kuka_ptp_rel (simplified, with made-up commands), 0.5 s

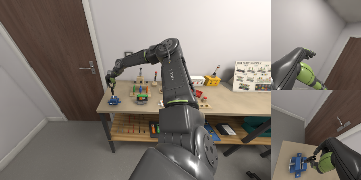R joints -43 130 18 79 133 -30 -10, 577 -429 1012, 1 0 -100, 99 15 1, 10, tips 15 30 124, 17 64 125, 6 45 70, -9 42 62, -22 40 57. L joints 42 71 10 142 49 -69 112, 413 272 1334, 78 -61 -16, -62 -68 -40, 96, tips 15 12 123, 21 -106 124, 4 -106 125, -13 -107 122, -28 -104 102. Torso joints 407. Base. Head -53 35. Camera 75 -70 1394, 49 -65 -57, -80 -60 0

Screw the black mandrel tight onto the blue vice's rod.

R: GRIP(0.0)
R: SET_thumb({thumb_x 2.1, thumb_y 17.0, thumb_z -1.8})
R: SET_index({index_x 3.2, index_y -17.1, index_z -3.7})
L: PTP_REL {A1 -0.06, A2 -0.02, A3 0.05, A4 -0.01, A5 0.00, A6 0.01, A7 -0.03}
